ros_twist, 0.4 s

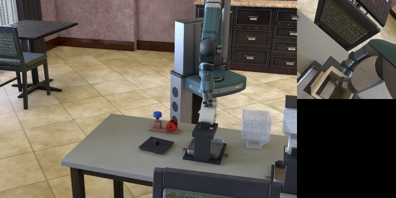R 466 -338 964, -8 17 -98, 66 -73 -18, 5, tips 15 35 124, 24 55 125, 6 55 125. Base. Camera 1693 -1330 1585, -81 46 -36, 50 87 -1

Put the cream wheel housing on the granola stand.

twist: {linear: {x: 0.005, y: -0.011, z: -0.010}, angular: {x: -0.03, y: -0.06, z: -0.04}}
gripper: {position: 0.000}
thumb: {thumb_x: 0.000, thumb_y: 0.000, thumb_z: 0.000}
index: {index_x: 0.000, index_y: 0.000, index_z: 0.000}
middle: {middle_x: 0.000, middle_y: -0.003, middle_z: -0.001}
cmd_vel: {linear: {x: 0.000, y: 0.000}, angular: {z: 0.000}}
